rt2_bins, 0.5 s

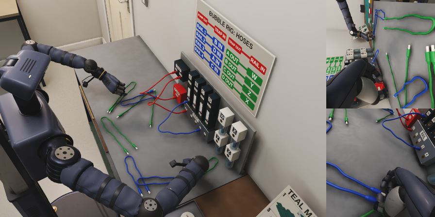R 517 -338 0, -22 -6 -97, 52 84 -17, 6, tips 18 32 106, 18 63 108, 6 43 75, -10 40 66, -22 39 59. L 511 219 115, 73 -10 -68, 14 99 0, 12, tips 15 -28 124, 15 -66 125, 7 -44 74, -10 -40 66, -21 -39 59. Base. Camera 48 -873 1157, 39 59 -71, 84 -55 0

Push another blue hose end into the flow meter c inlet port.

0 127 129 129 128 128 128 254 128 133 127 128 123 128 128 128 128 128 128 128 128 128 128 128 128 128 128 128 128 223 128 128 128 128 128 128 128 128 128 128 128 128 128 128 128 128 128 128
